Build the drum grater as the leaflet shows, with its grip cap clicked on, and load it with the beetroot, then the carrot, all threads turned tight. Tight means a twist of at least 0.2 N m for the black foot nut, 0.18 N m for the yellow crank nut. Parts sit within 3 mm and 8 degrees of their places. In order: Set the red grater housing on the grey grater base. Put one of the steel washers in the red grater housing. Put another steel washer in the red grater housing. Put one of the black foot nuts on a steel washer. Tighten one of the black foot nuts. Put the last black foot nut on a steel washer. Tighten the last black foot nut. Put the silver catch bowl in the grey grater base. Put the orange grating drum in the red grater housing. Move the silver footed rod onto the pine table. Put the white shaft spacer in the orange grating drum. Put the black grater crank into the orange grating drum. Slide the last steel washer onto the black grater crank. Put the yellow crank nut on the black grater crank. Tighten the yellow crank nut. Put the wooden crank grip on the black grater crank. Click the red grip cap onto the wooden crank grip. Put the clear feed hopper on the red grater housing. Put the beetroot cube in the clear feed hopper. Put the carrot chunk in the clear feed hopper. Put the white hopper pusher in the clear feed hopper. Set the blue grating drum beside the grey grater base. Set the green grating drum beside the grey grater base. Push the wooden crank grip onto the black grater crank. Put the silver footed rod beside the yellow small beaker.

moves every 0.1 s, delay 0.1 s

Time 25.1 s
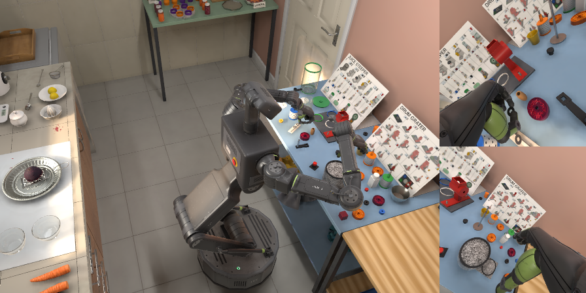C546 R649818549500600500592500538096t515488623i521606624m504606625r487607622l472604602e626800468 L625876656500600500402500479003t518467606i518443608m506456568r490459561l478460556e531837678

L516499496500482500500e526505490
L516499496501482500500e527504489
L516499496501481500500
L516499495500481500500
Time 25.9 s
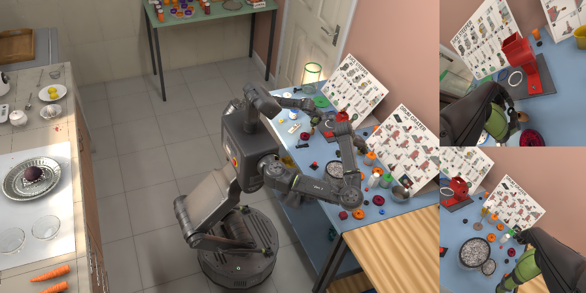C546 R649818548500600500592500538096t515488623i521606624m504606625r487607622l472604602e626800468 L640876653499600501428500430003t518467606i518443608m506456568r490459561l478460556e554842666

L516499496500481500500
L516499496501482499500
L516500497501482499500
L515501497500481500500
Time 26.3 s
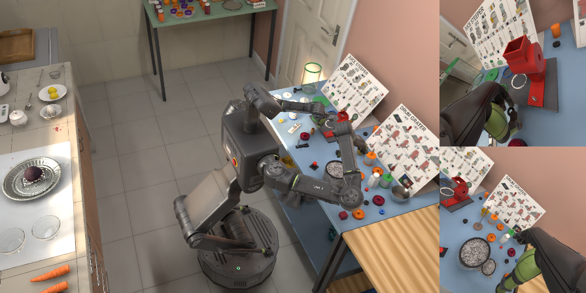C546 R649818548500600500592500538096t515488623i521606624m504606625r487607622l472604602e626800468 L647876652500600501451501413003t518467606i518443608m506456568r490459561l478460556e566841657

L514503497500481500500
L513505497500482500500e523493476
L512507497501482499500e522493475
L511510498501481499500e521494472
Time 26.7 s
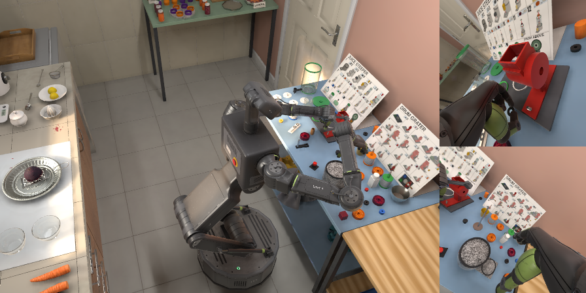C546 R649818548500600500592500538096t515488623i521606624m504606625r487607622l472604602e626800468 L654878651499600501477500403003t518467606i518443608m506456568r490459561l478460556e576839647

L510512498500481500500e521493469
L509511498500483500500e520490470
L505506499500489499500e512493480
hold
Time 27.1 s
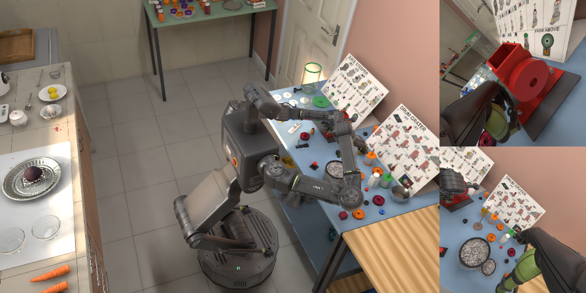C546 R649818548500600500592500538096t515488623i521606624m504606625r487607622l472604602e626800468 L659883650499600501503501400003t518467606i518443608m506456568r490459561l478460556e583836635

L498499501500500500500
hold
hold
L500502500
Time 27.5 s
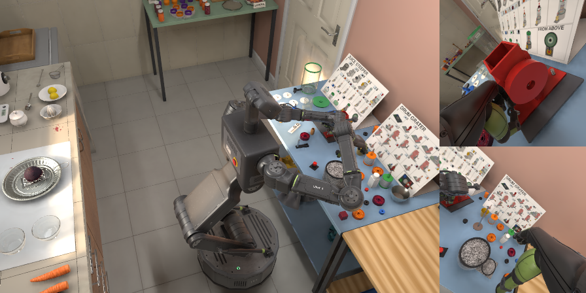C546 R649818548500600500592500538096t515488623i521606624m504606625r487607622l472604602e626800468 L659883650499600501504501400003t518467606i518443608m506456568r490459561l478460556e583836635

L501506501
L501506501
L500504501
L499502501
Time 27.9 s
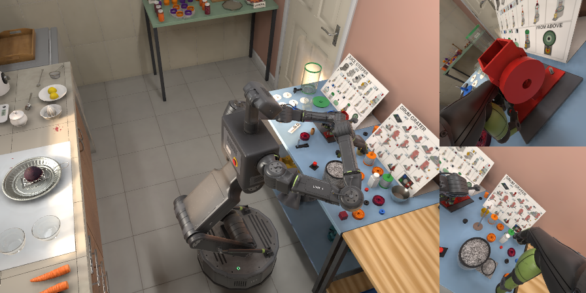C546 R649818548500600500592500538096t515488623i521606624m504606625r487607622l472604602e626800468 L659886650499600501504501400003t518467606i518443608m506456568r490459561l478460556e584836634

L498502501
L498501500
hold
hold
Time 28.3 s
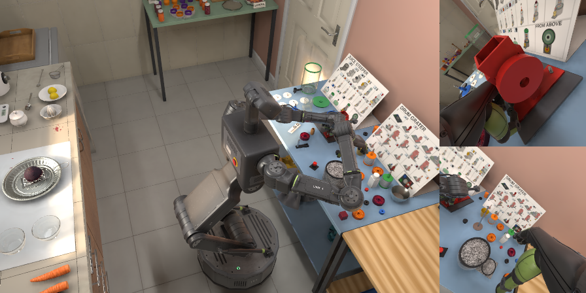C546 R649818548500600500592500538096t515488623i521606624m504606625r487607622l472604602e626800468 L659887650499600501504501400003t518467606i518443608m506456568r490459561l478460556e584837634

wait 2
L498499501
hold
L498499501
L498499501
hold
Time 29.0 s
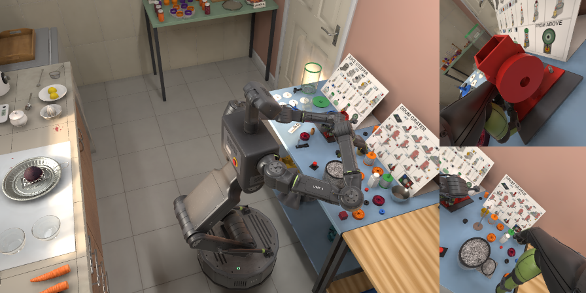C546 R649818548500600500592500538096t515488623i521606624m504606625r487607622l472604602e626800468 L659887650499600501504501400003t518467606i518443608m506456568r490459561l478460556e584837634

hold
L498505501
L498509501
L498509500
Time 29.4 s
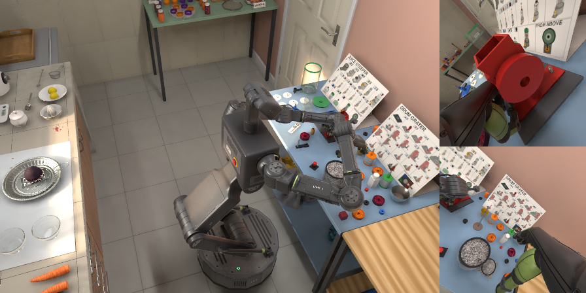C546 R649818548500600500592500538096t515488623i521606624m504606625r487607622l472604602e626800468 L659888650499600501504501400003t518467607i518443608m506456568r490459561l478460556e583838633

L499505501
L499502501
hold
hold
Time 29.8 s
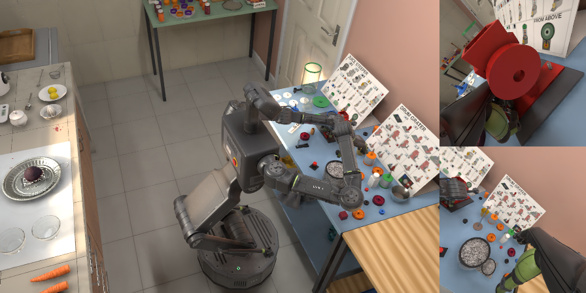C546 R649818548500600500592500538096t515488623i521606624m504606625r487607622l472604602e626800468 L659891650499600501504501400003t518468607i518443608m506456568r490459561l478460556e583838633

Li500501500
Lt500499500
Lt500501500i500499500
L498500500499500500500t500504500i500497500
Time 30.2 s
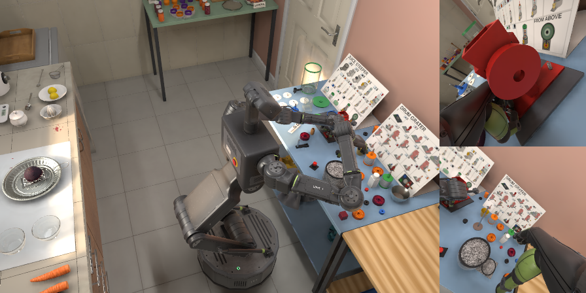C546 R649818548500600500592500538096t515488623i521606624m504606625r487607622l472604602e626800468 L659891650499600501504501400003t518467607i518443608m506456568r490459561l478460556e584838633

Lt500506500i499494500
Lt499511501i498486500m500500502r500500502l500500502
L499499501t499511501i498485500l500501503
Lt498509501i498487500m500500505
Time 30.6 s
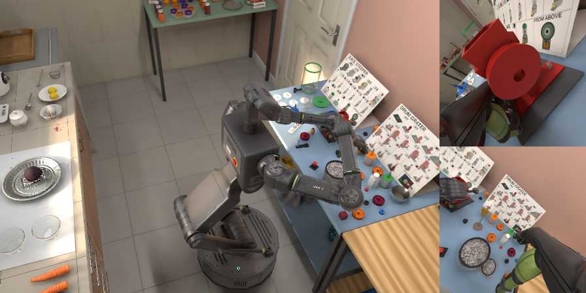C546 R649818548500600500592500538096t515488623i521606624m504606625r487607622l472604602e626800468 L659891650499600500504500400015t518476607i517434607m506457569r490459562l478460557e583838633

L498497500t499505499r500500502l501501502
L493486500t499499499i500501500r500501503
L489476500t500494499i501507499m500500499r500500501l501500499
L491480500t500493499i501507499m500500497r500500497l501500497
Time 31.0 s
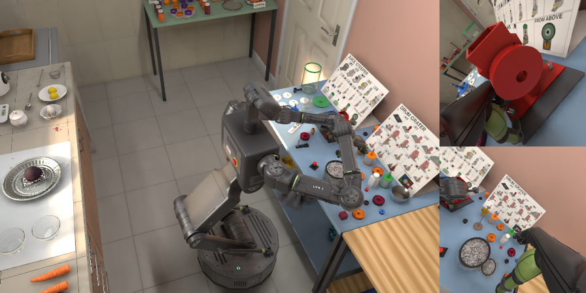C546 R649818548500600500592500538096t515488623i521606624m504606625r487607622l472604602e626800468 L658887650499600500504500400024t516481606i516426607m506457573r490460565l479461559e582838637

Lt501497500i500502500m500500501r500500501l500500501
Li500500501
Lt501500501
Lt500501500i500502500
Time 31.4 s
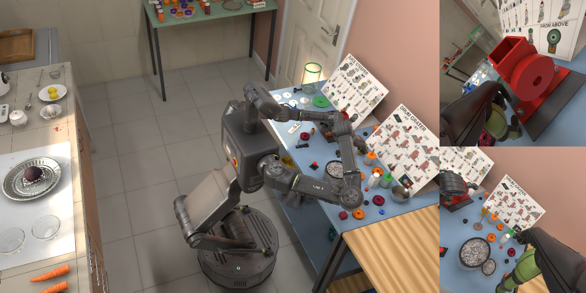C546 R649818548500600500592500538096t515488623i521606624m504606625r487607622l472604602e626800468 L656884650499600500504500400017t517476606i517431607m506457574r491460566l479461559e581838638

Lt500499500i500500501
L497496502500504499500i500500501
L494491503500512499500i500499500
L491489505500517500500
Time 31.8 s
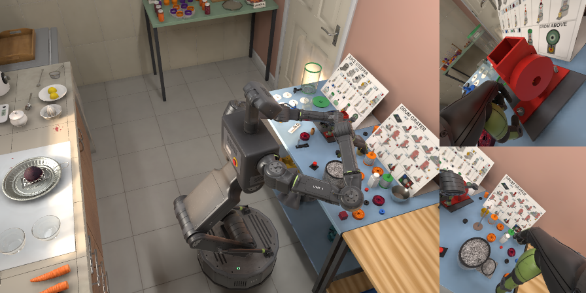C546 R649818548500600500592500538096t515488623i521606624m504606625r487607622l472604602e626800468 L656883650500600500499500400017t517475606i517431608m506457574r491460566l479461560e579839641

L489488506500519500500e482502528
L489489506500520500500
L489491506500520500500
L489493506499519500500
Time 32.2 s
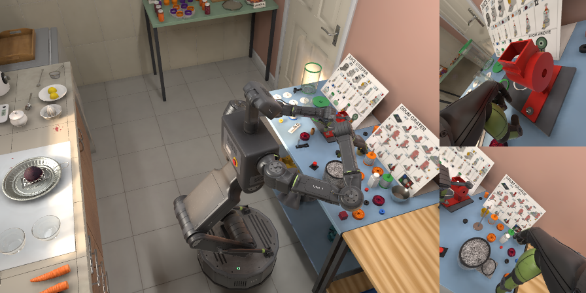C546 R649818548500600500592500538096t515488623i521606624m504606625r487607622l472604602e626800468 L652878653500600501471501404016t517475606i517431608m506457574r491460566l479461560e570841653

L488494507500519500500
L487495507500519500500
L486497507500519500500
L485498508499519500500
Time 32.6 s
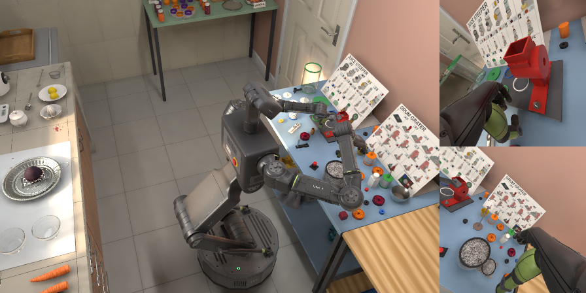C546 R649818548500600500592500538096t515488623i521606624m504606625r487607622l472604602e626800468 L647876655500600501445501417016t517475606i517431608m506457574r491460566l479461560e560841662

L485499508499519500500
L486499508500519500500e475496519
L486499507500519500500e475494518
L486499507500519500500
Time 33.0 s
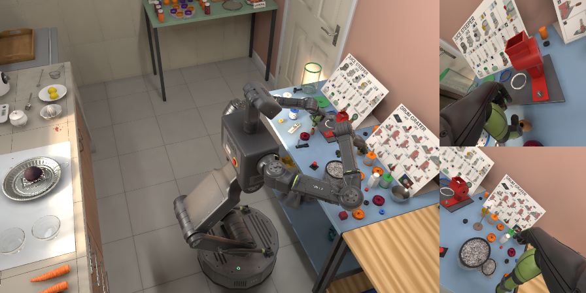C546 R649818548500600500592500538096t515488623i521606624m504606625r487607622l472604602e626800468 L641876659500600501423500436016t517475606i517431608m506457574r491460566l479461560e549840670

L485499508500519500500
L485499508499519500500
L486499508499519500500
L486499507500519500500
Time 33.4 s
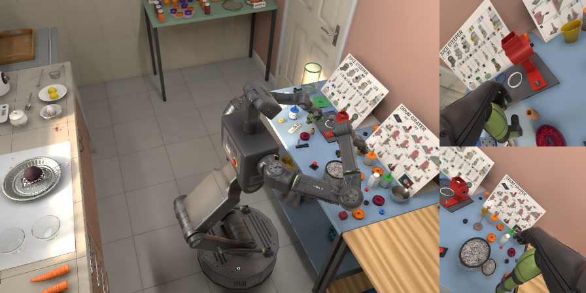C546 R649818548500600500592500538096t515488623i521606624m504606625r487607622l472604602e626800468 L635876662500600500408500460016t517475606i517431608m506457574r491460566l479461560e538838676

L486499507500520500500
L486498508500520500500
L486499508500519500500
L485499507500519499500
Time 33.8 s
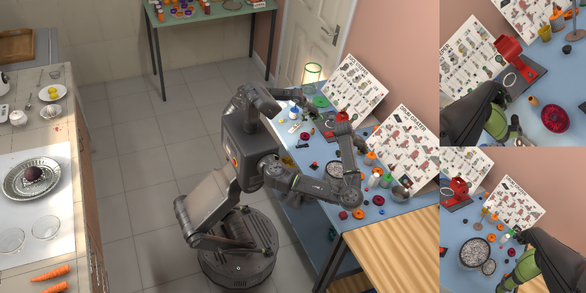C546 R649818548500600500592500538096t515488623i521606624m504606625r487607622l472604602e626800468 L629876665500600501401500489016t517475606i517431608m506457574r491460566l479461560e530835679

L485500507499519500500
L486500507500519500500
L488501507500519500500
L488503506500520500500
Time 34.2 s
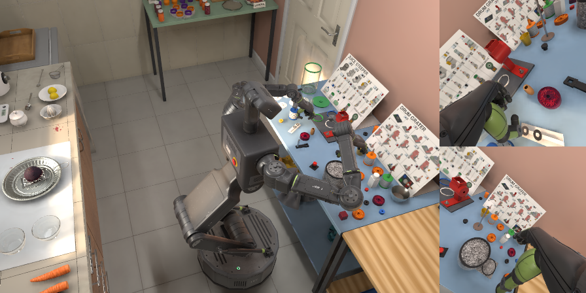C546 R649818549500600500592500538096t515488623i521606624m504606625r487607622l472604602e626800468 L623877668500600500401500517016t517475606i517431608m506457574r491460566l479461560e524833681

L489506505500520500500
L490508504500519500500
L491510504500519500500
L492511504500520500500
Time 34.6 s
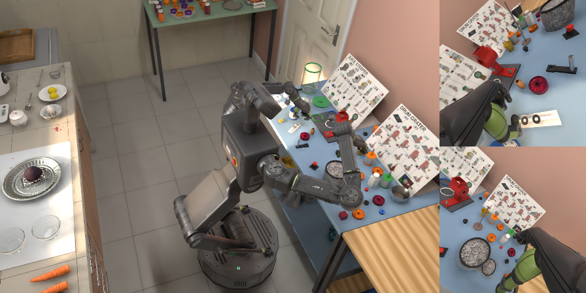C546 R649818549500600500592500538096t515488623i521606624m504606625r487607622l472604602e626800468 L619880671500600500410500544016t517475606i517431608m506457574r491460566l479461560e524834681

L492512504500520500500
L493509503500515500500
L496504501500507500500
L499500500501502500500
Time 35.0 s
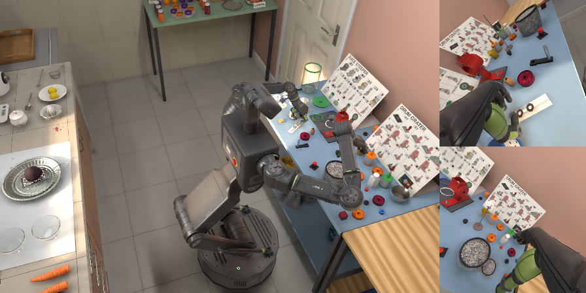C546 R649818549500600500592500538096t515488623i521606624m504606625r487607622l472604602e626800468 L616885672500600499424501565016t517475606i517431608m506457574r491460566l479461560e526835680

L500498499
hold
L499505499
L500517499
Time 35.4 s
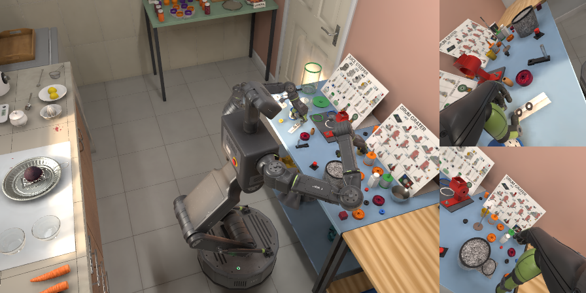C546 R649818549500600500592500538096t515488623i521606624m504606625r487607622l472604602e626800468 L616885672500600500424500565016t517475606i517431608m506457574r491460566l479461560e526836679

L501522499e503505498
L500517499e504503499
L499508500e501503499
L499502499
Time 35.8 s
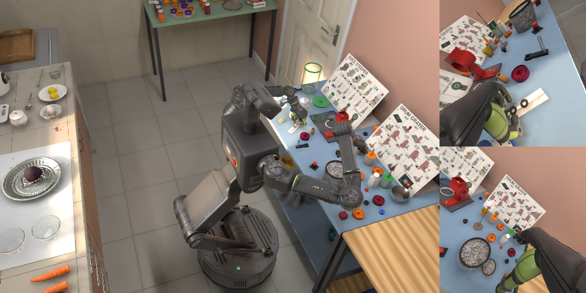C546 R649818549500600500592500538096t515488623i521606624m504606625r487607622l472604602e626800468 L616893672500600500424500565016t517475606i517431608m506457574r491460566l479461560e527838679

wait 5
L500499499
hold
hold
hold
Lt500495500i500505500
hold
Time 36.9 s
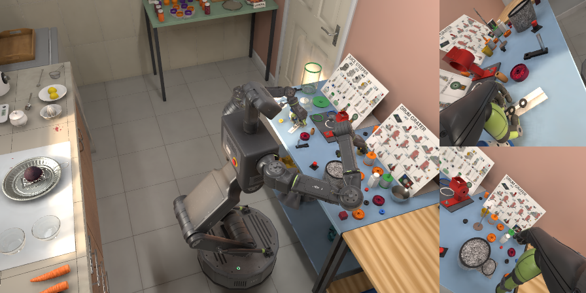C546 R649818549500600500592500538096t515488623i521606624m504606625r487607622l472604602e626800468 L617893672500600500424500565016t517475606i517431608m506457574r491460566l479461560e527838679

Li501505500
Li501505500
Li500505500
Lt500499500i500505500
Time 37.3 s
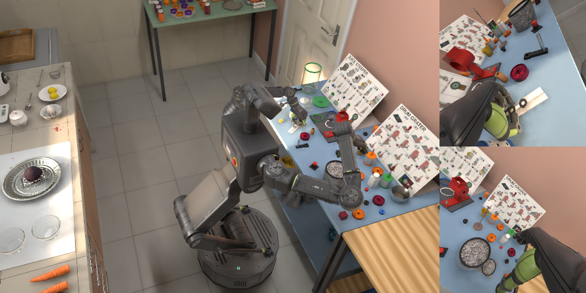C546 R649818549500600500592500538096t515488623i521606624m504606625r487607622l472604602e626800468 L617893672500600500424500565008t517470606i518438608m506457574r491460566l479461560e527838679

Lt500497500i500505500
Lt501496500i501505500
Lt501496500i501505500
Lt500501499i500501499
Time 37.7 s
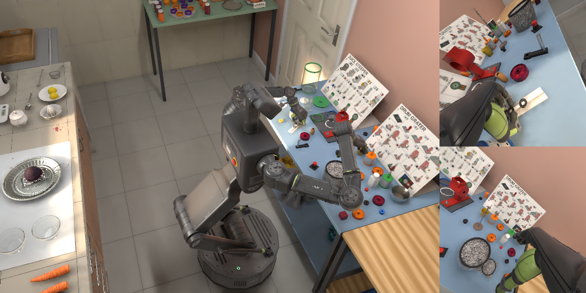C546 R649818549500600500592500538096t515488623i521606624m504606625r487607622l472604602e626800468 L617893672500600500424500565003t517467607i518443608m506457574r491460566l479461560e527838679

Lt500498498i500503497m500500499r500500499l500500499
Lt500497498i500503497m500500497r500500497l501500497
hold
L500499499t500497499i500503499m500500497r500500497l501500497
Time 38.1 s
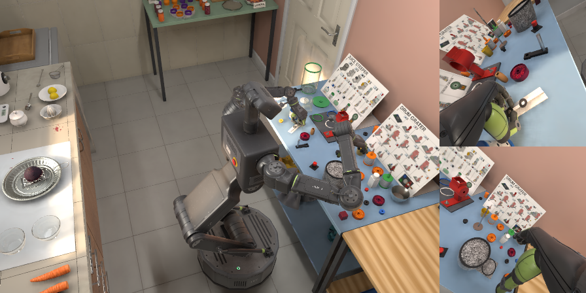C546 R649818549500600500592500538096t515488623i521606624m504606625r487607622l472604602e626800468 L617893672500600500424500565000t518466605i519445606m506457572r491460564l479461558e527838679

Lt500499500i500501500m500500497r500500497l500500497
Lt500497502i500502502m500500503r499500503l499500503
Lt500496502i500502502
hold
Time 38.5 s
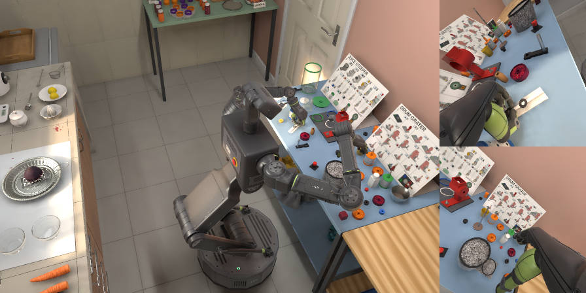C546 R649818549500600500592500538096t515488623i521606624m504606625r487607622l472604602e626800468 L617893672500600500424500565000t518463606i519447607m507457572r490460564l479461557e527838679

Lt500496500
Lt500500499l501500500
Lt500498498i500503498r500500499l501500499
Lt501497498i501504498m500500497r500500497l501500497
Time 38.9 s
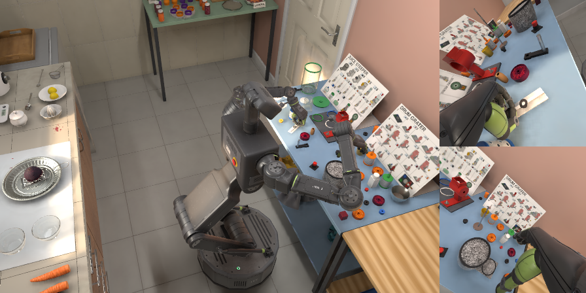C546 R649818549500600500592500538096t515488623i521606624m504606625r487607622l472604602e626800468 L617893672500600500424500565000t517461606i519449607m507457574r490460565l479461559e527838679

hold
Lm500500497r500500497l501500497
Lm500500497r500500497l501499497
Lm500500497
Lm500500497r500500498l500500498
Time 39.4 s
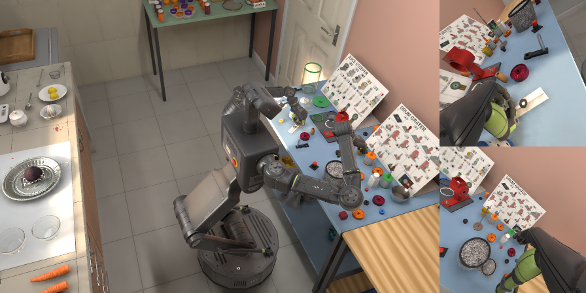C546 R649818549500600500592500538096t515488623i521606624m504606625r487607622l472604602e626800468 L617893672500600500424500565000t518460606i520449607m507457569r490460561l479460555e527838679

Lt500499499i500500499m500500499
Lt500506501i499491501m500500503r500500502l500500502
Lt499512500i498484501m500500506l501501503
Li498484501m500500506r500499505l500500505
